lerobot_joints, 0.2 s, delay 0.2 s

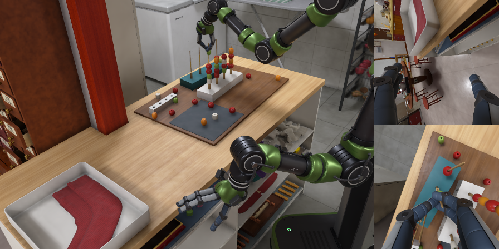R joints 49 38 81 15 -83 144, 515 -709 177, -7 -15 -99, -97 23 4, 0, tips 0 -4 144, 12 0 144, -12 2 146. L joints 15 5 113 0 -104 0, 592 352 103, 78 20 -60, -58 -15 -80, 126, tips 0 75 145, 12 -74 147, -12 -74 147. Torso joints 636. Base. Camera 581 1011 861, 3 -83 -56, -100 0 -6
{"right_j1.pos": 49.1, "right_j2.pos": 38.3, "right_j3.pos": 80.8, "right_j4.pos": 15.1, "right_j5.pos": -82.8, "right_j6.pos": 143.7, "right_grip.pos": 0, "right_thumb_x.pos": 0.0, "right_thumb_y.pos": -3.7, "right_thumb_z.pos": 143.9, "right_index_x.pos": 11.5, "right_index_y.pos": -0.4, "right_index_z.pos": 144.5, "right_middle_x.pos": -11.5, "right_middle_y.pos": 2.1, "right_middle_z.pos": 145.6, "left_j1.pos": 14.6, "left_j2.pos": 4.9, "left_j3.pos": 112.9, "left_j4.pos": 0.3, "left_j5.pos": -104.3, "left_j6.pos": -0.2, "left_grip.pos": 100, "left_thumb_x.pos": 0.0, "left_thumb_y.pos": 75.2, "left_thumb_z.pos": 145.4, "left_index_x.pos": 11.5, "left_index_y.pos": -74.1, "left_index_z.pos": 146.5, "left_middle_x.pos": -11.5, "left_middle_y.pos": -74.1, "left_middle_z.pos": 146.5, "t1.pos": 636.0, "forward.pos": 0.0, "left.pos": 0.0, "turn_left.pos": 0.0}

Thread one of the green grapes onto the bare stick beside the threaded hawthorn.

{"right_j1.pos": 49.1, "right_j2.pos": 35.2, "right_j3.pos": 76.8, "right_j4.pos": 15.4, "right_j5.pos": -76.1, "right_j6.pos": 141.8, "right_grip.pos": 0, "right_thumb_x.pos": 0.0, "right_thumb_y.pos": 0.8, "right_thumb_z.pos": 141.8, "right_index_x.pos": 11.5, "right_index_y.pos": -1.4, "right_index_z.pos": 144.1, "right_middle_x.pos": -11.5, "right_middle_y.pos": -1.5, "right_middle_z.pos": 144.2, "left_j1.pos": 14.6, "left_j2.pos": 4.9, "left_j3.pos": 112.9, "left_j4.pos": 0.2, "left_j5.pos": -104.4, "left_j6.pos": -0.2, "left_grip.pos": 100, "left_thumb_x.pos": 0.0, "left_thumb_y.pos": 75.2, "left_thumb_z.pos": 145.4, "left_index_x.pos": 11.5, "left_index_y.pos": -74.1, "left_index_z.pos": 146.5, "left_middle_x.pos": -11.5, "left_middle_y.pos": -74.1, "left_middle_z.pos": 146.5, "t1.pos": 635.8, "forward.pos": 0.0, "left.pos": 0.0, "turn_left.pos": 0.0}
